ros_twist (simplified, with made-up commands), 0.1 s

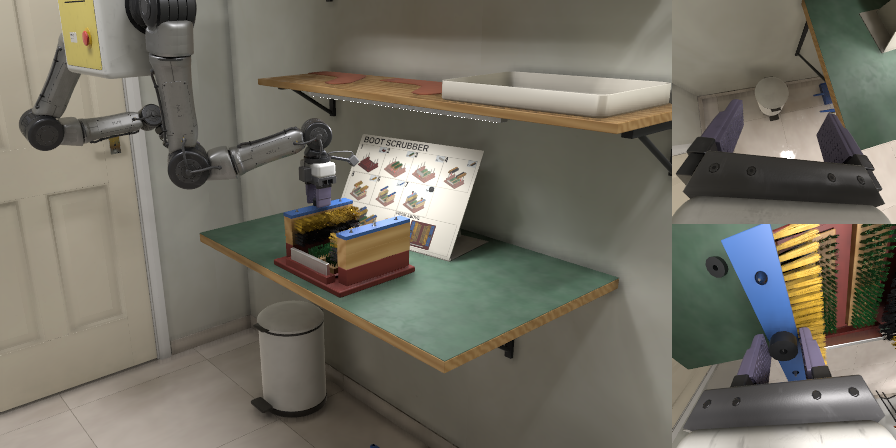R 358 -337 156, 0 0 -100, -8 -100 0, 38. L 318 287 206, 72 -26 -65, -34 -94 0, 92. Base. Camera -616 -1698 638, 57 76 -31, 79 -61 -3

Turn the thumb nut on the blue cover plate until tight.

right_twist: {linear: {x: 0.000, y: 0.000, z: 0.000}, angular: {x: 0.00, y: 0.00, z: 0.00}}
right_gripper: {position: 0.046}
left_twist: {linear: {x: 0.000, y: 0.000, z: 0.000}, angular: {x: 0.00, y: 0.00, z: 0.00}}
left_gripper: {position: 0.092}
cmd_vel: {linear: {x: 0.000, y: 0.000}, angular: {z: 0.00}}
